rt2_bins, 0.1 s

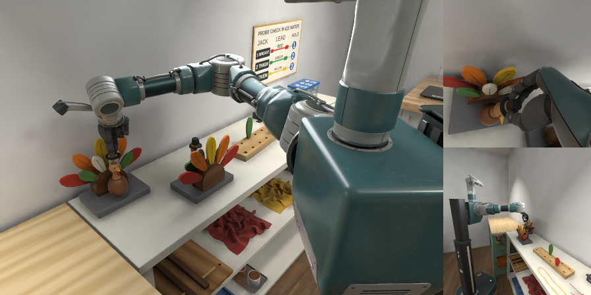R 540 -424 184, 1 0 -100, 25 -97 0, 18, tips 15 28 124, 24 61 126, 6 61 125, -10 43 56, -22 42 51. Base. Camera 244 363 619, -2 -88 -48, -100 2 0

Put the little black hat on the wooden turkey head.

0 128 128 127 129 129 129 248 128 128 128 128 128 128 128 128 128 128 128 128 128 128 128 128 128 128
